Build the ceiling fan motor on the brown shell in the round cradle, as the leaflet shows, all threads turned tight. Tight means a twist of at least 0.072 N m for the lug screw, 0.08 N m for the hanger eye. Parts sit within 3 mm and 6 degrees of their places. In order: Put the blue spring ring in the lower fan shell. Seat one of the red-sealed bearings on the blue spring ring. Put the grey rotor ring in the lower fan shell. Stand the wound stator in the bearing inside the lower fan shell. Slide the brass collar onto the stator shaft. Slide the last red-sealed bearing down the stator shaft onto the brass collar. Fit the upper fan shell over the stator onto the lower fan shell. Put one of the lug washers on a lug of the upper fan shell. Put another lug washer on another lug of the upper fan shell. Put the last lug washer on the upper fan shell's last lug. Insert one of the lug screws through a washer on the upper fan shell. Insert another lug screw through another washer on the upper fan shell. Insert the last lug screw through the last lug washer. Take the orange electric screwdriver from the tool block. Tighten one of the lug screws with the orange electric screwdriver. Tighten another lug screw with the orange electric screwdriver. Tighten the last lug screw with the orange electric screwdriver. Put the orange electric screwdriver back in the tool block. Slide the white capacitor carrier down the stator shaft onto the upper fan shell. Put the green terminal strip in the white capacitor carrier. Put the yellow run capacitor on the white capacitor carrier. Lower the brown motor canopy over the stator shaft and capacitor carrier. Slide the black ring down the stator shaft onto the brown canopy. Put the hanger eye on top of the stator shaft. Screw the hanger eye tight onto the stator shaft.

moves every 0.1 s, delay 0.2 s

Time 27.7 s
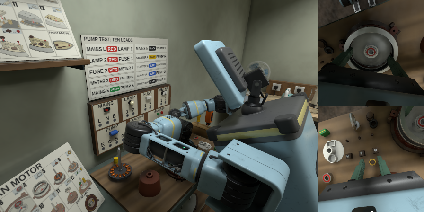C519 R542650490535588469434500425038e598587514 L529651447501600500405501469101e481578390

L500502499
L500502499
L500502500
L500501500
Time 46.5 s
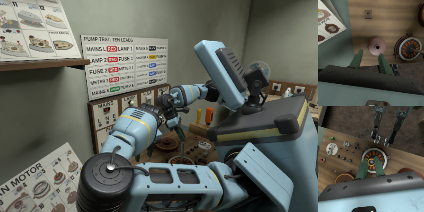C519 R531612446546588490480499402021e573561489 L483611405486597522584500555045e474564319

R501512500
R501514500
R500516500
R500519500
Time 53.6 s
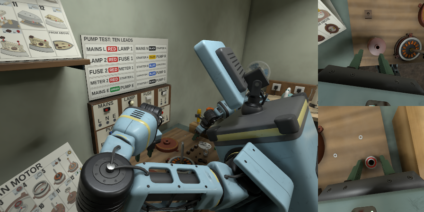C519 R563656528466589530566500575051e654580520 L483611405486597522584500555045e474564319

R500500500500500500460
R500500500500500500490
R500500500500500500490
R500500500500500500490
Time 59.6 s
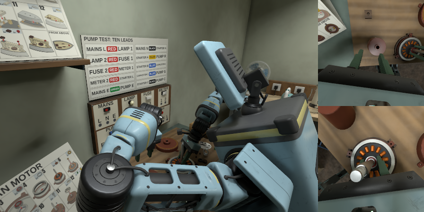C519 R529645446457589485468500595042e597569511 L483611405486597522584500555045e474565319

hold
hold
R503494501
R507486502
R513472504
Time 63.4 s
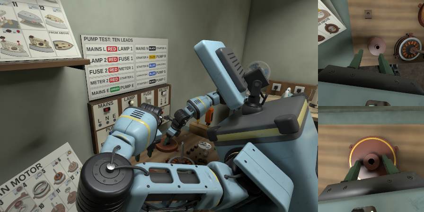C519 R511650502461590520545500589063e601572514 L483611405486597522584500555045e474564319

R500500500500500500460
R500500500500500500460
R500500500500500500490
R500500500500500500490
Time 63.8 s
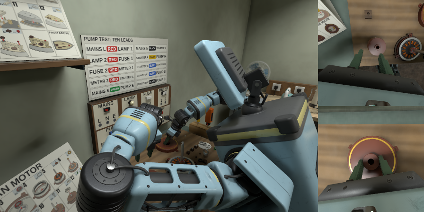C519 R511650503461590520545500589045e601572514 L483611405486597522584500555045e474564319

R500500500500500500490
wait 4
R500493500
R499484500500499500500
R499466499500494500500
R499452498500489500500e513477500
R499443497500484501500e517474500
R501442494500481500500
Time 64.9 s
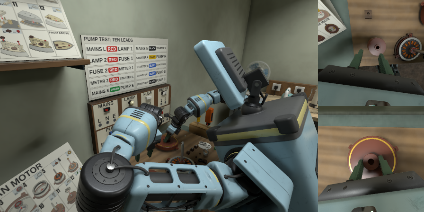C519 R511643502461590518542500591045e603569514 L483611405486597522584500555045e474564319

R504444484500479500500
R508451472499478500500
R511460460499476500500
R514469450500475500500
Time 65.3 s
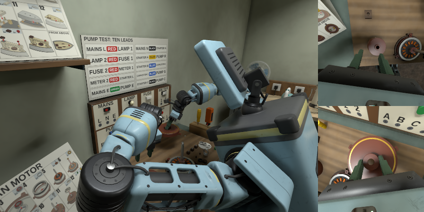C519 R513617497457590505512500599045e611559514 L483611405486597522584500555045e474564319

R517479445500476500500e503490497
R518484443499477500500e501492497
R519488442499478500500e497493496
R519491441500479500500e492494495
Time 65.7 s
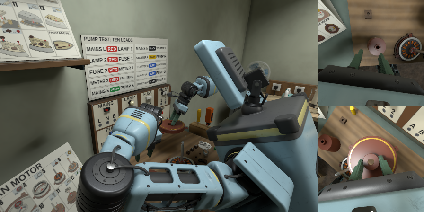C519 R519605476458590490476500597045e613554513 L483611405486597522584500555045e474564319

R518494445500482500500e490493494
R516498453499486500500e489494493
R510505468499492500500
R505510484
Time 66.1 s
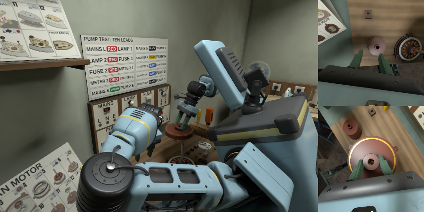C519 R526601455462590479452499588045e610552511 L483611405486597522584500555045e474564319

R502510494500499500500
R501506499
R500502500
hold
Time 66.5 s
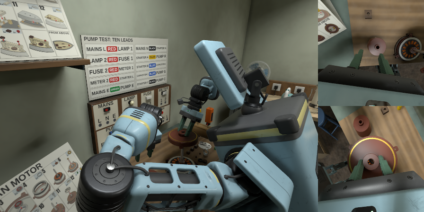C519 R529605446463590476445500583045e607552510 L483611405486597522584500555045e474564319

R500500500
hold
hold
R501501500
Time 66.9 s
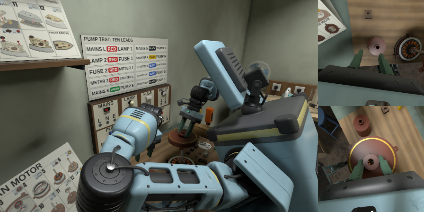C519 R529606446463590476445500583045e607552510 L483611405486597522584500555045e474564319

R501503500
R501506501
R501509501
R501512500
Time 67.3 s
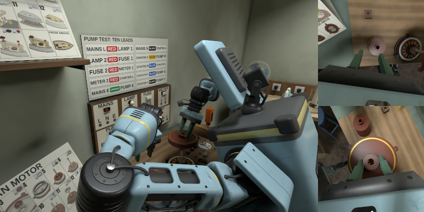C519 R530607446463590476445500583045e607553510 L483611405486597522584500555045e474564319

R500513500
R500516500
R500520500
R501524500e496507501
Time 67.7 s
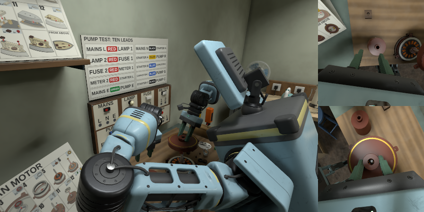C519 R530612446463590476445500584045e607555511 L483611405486597522584500555045e474564319

R501527500
R501530500
R501532500
R500531499
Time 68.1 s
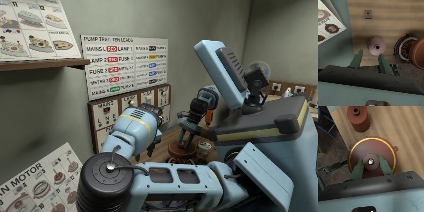C519 R530623446463590476445500584045e605559512 L483611405486597522584500555045e474564319

R501529499e493514501
R501523500e495509500
R501516500
R501509500
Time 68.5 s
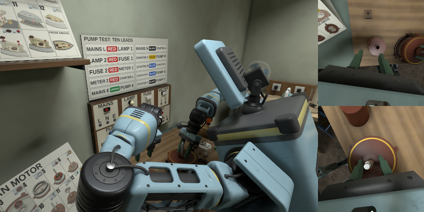C519 R530637446463590476445500584045e601567513 L483611405486597522584500555045e474564319

R500503500
hold
hold
hold
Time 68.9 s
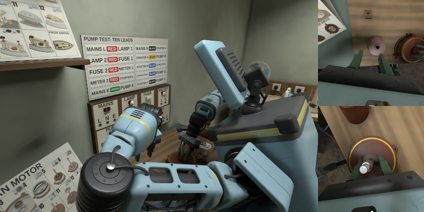C519 R530640446463590476445500584045e601568513 L483611405486597522584500555045e474564319

R500500500
hold
R500502501
R500502501
R499502500
R499501500
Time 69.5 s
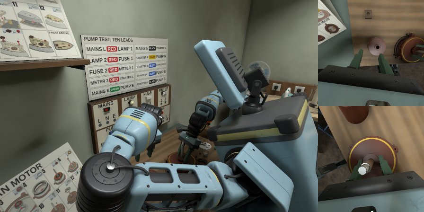C519 R530641446463590476445500584045e600569513 L483611405486597522584500555045e474564319

R500501500
R500501501
hold
R500501500
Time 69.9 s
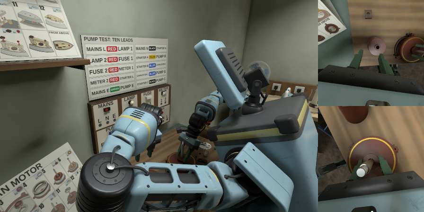C519 R529642446463590476445500584045e600569513 L483611405486597522584500555045e474564319

hold
R500501499
hold
R501501500
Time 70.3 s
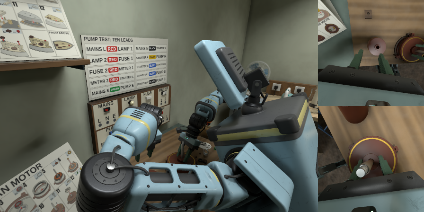C519 R529642446463590476445500584045e600569513 L483611405486597522584500555045e474564319

hold
hold
R500501501
hold
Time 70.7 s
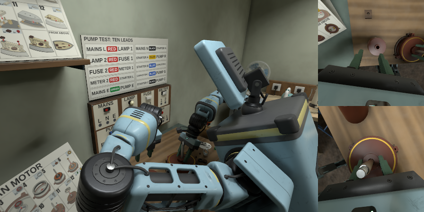C519 R529642446463590476445500584045e600569513 L483611405486597522584500555045e474564319

R500502500
R500503500
R500504500
R500506500
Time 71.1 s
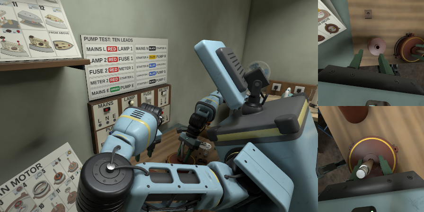C519 R529642446463590476445500584045e600570513 L483611405486597522584500555045e474564319

R500499500
hold
hold
hold
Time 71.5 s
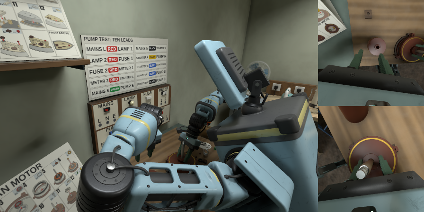C519 R530642446463590476445500584045e600570513 L483611405486597522584500555045e474564319

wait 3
R499500500
hold
R500500499
hold
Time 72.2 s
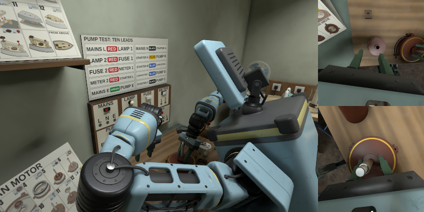C519 R529642446463590476445500584045e600570513 L483611405486597522584500555045e474564319

R500500498
R501500498
hold
R501499500
